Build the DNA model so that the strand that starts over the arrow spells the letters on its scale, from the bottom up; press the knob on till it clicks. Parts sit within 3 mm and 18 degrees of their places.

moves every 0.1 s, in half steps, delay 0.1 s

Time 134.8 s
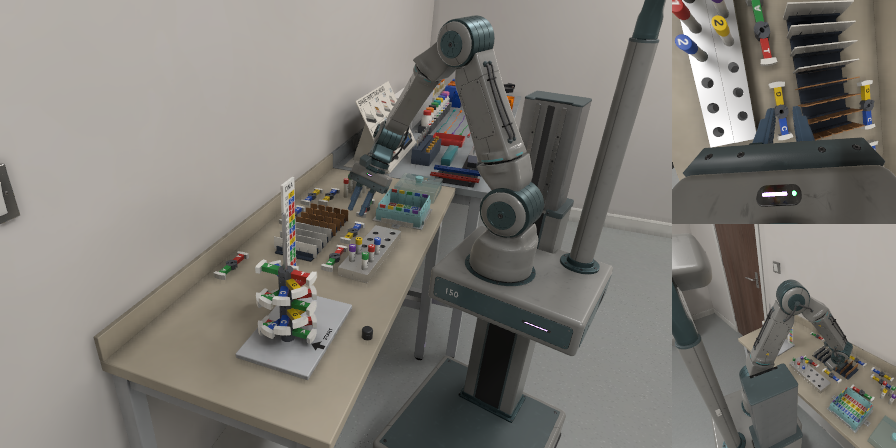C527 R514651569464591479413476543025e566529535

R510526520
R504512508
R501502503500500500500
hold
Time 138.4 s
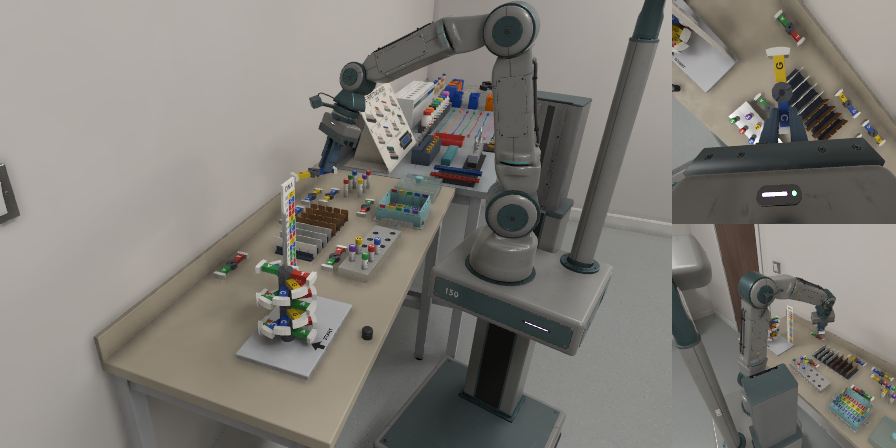C527 R490605538467594489452493587014e583519510

R465440412492528497500
R469446407492524497500
R471450401494518498500
R474456398
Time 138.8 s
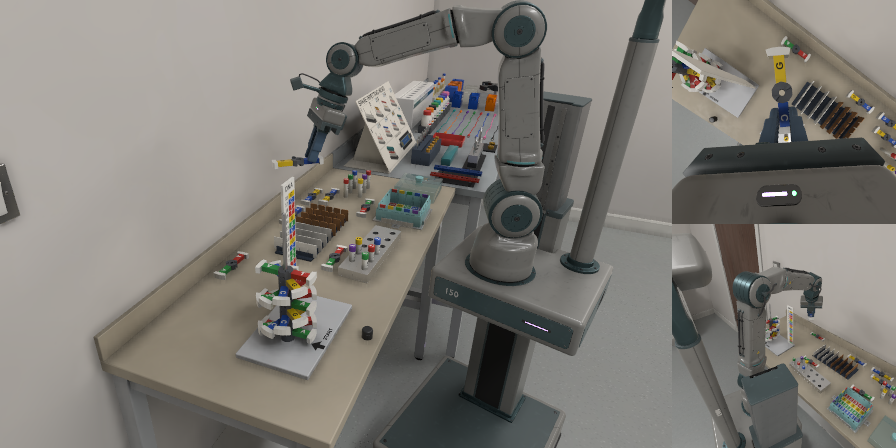C527 R482593520468594491470499596014e585518507

R479462395
R484468393
R489474390
R496482389
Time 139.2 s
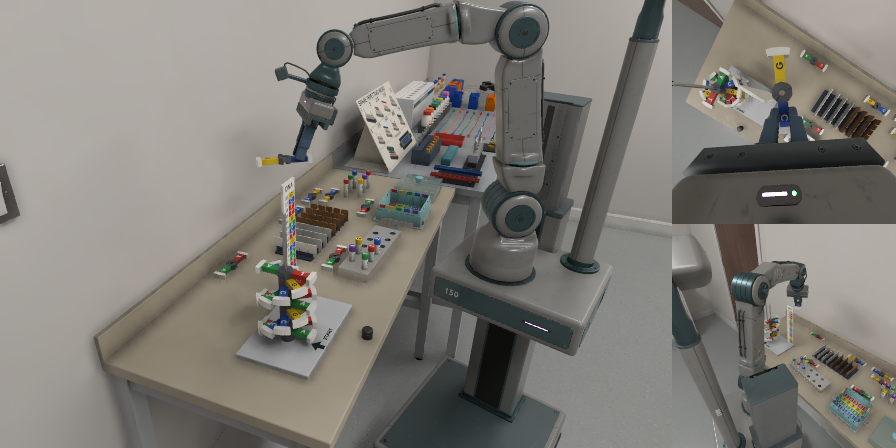C527 R477584498468594491474500597014e583519504

R500488388
R507498388
R513508388
R520518393
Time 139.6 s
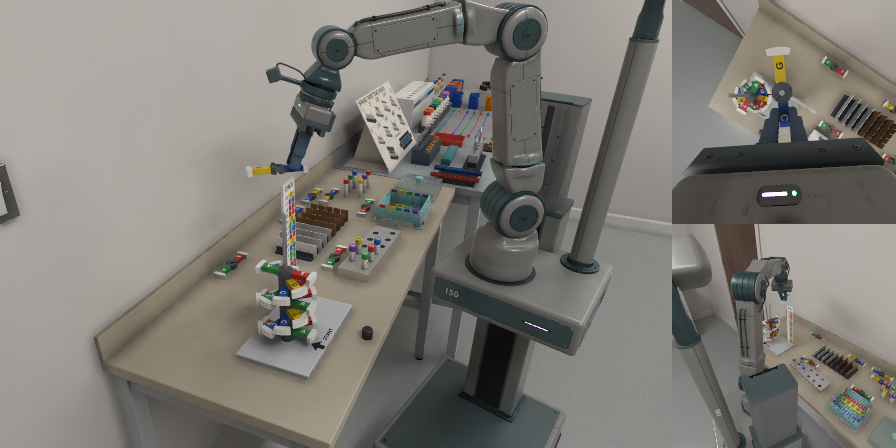C527 R477582474468594492474500597014e580519501

R523524402
R520528429
R514526458
R508516482
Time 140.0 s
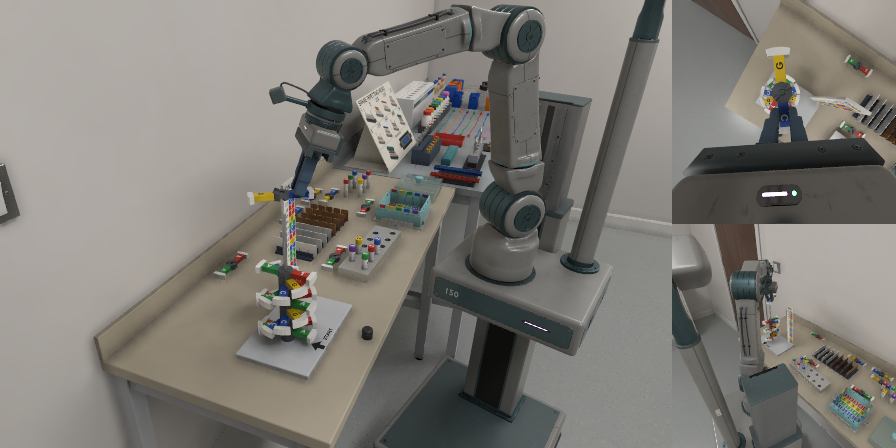C527 R481587454468594492474500597014e578520497

hold
hold
hold
R499502502508502503500
